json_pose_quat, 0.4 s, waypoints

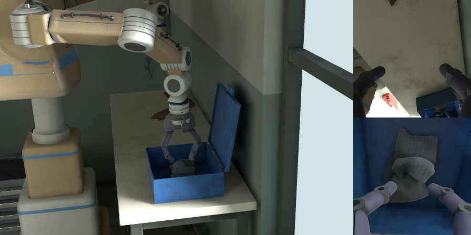R 414 -263 76, 1 0 -100, -100 -2 -1, 44, tips 0 -31 146, 0 30 147. L 417 182 221, 0 -17 -99, 94 -33 6, 80, tips 0 48 146, 0 -48 147. Base. Camera 223 -1614 700, 13 93 -34, 99 -15 -4
{"right": {"position": [0.414, -0.263, 0.076], "rotation": [0.004, -0.713, 0.702, -0.002], "gripper": 0.044, "thumb": [0.000, -0.031, 0.146], "index": [0.000, 0.030, 0.147]}, "left": {"position": [0.417, 0.182, 0.221], "rotation": [0.070, 0.815, 0.573, -0.048], "gripper": 0.080, "thumb": [0.000, 0.048, 0.146], "index": [0.000, -0.048, 0.147]}, "base": [0.000, 0.000, 0.000]}

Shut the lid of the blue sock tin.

{"right": {"position": [0.420, -0.269, 0.171], "rotation": [0.004, -0.810, 0.580, -0.083], "gripper": 0.083, "thumb": [0.000, -0.051, 0.146], "index": [0.000, 0.050, 0.147]}, "left": {"position": [0.417, 0.182, 0.222], "rotation": [0.071, 0.815, 0.573, -0.048]}}
